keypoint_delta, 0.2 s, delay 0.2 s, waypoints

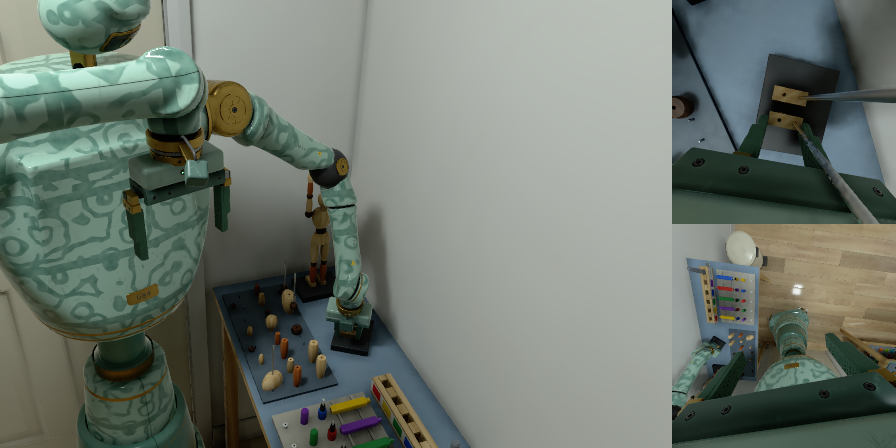R -176 435 671, 0 100 0, -74 1 -67, 110. L 110 1044 1180, 5 96 28, 98 0 -19, 43. Base. Camera 1080, 4 51 86, 100 -7 0

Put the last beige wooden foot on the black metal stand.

R500500501499501499499499498 L500501501491499500510499496 B500500500
